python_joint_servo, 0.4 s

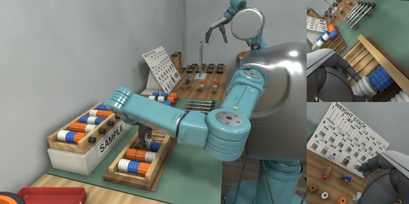R joints 138 60 -56 117 98 -116 57, 440 -281 317, 0 0 -100, 100 0 0, 96, tips 15 -12 123, 21 106 124, 4 106 125. L joints 131 103 -102 98 123 -90 -74, 395 484 51, 0 0 -100, -29 96 0, 17, tips 15 -26 124, 16 -70 125, 7 -45 63. Torso joints 106. Base. Camera -10 939 447, 58 -73 -37, -80 -60 -7
right.servo_j([2.414, 1.050, -0.979, 2.034, 1.719, -2.017, 0.995])
right.gripper.move(0.096)
right.move_thumb(0.015, -0.012, 0.123)
right.move_index(0.021, 0.106, 0.124)
right.move_middle(0.004, 0.106, 0.125)
left.servo_j([2.282, 1.791, -1.773, 1.718, 2.146, -1.567, -1.288])
left.gripper.move(0.017)
left.move_thumb(0.015, -0.026, 0.124)
left.move_index(0.016, -0.070, 0.125)
left.move_middle(0.007, -0.045, 0.063)
torso.move(0.106)
base.move(0.000, 0.000, 0.000)

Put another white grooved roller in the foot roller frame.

left.servo_j([2.267, 1.813, -1.787, 1.741, 2.139, -1.538, -1.297])
left.gripper.move(0.002)
left.move_thumb(0.017, -0.045, 0.119)
left.move_index(0.018, -0.050, 0.119)
